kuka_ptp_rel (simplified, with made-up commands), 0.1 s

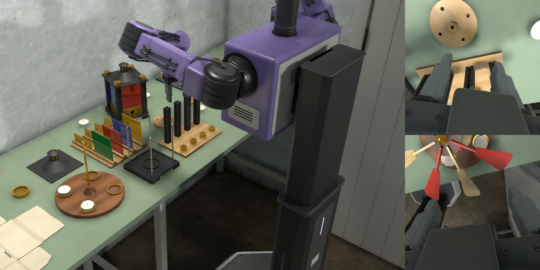R joints 160 -14 -44 129 47 -58 -46, 330 -430 270, 0 0 -100, 0 -100 0, 94. L joints 101 8 62 85 -53 -78 72, 485 -17 117, -1 1 -100, -35 -94 0, 55. Torso joints 797. Base. Camera -627 1095 986, 55 -62 -55, -74 -67 2

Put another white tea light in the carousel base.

L: PTP_REL {A1 -2.63, A2 -5.25, A3 0.20, A4 -6.80, A5 0.81, A6 -1.05, A7 -0.24}
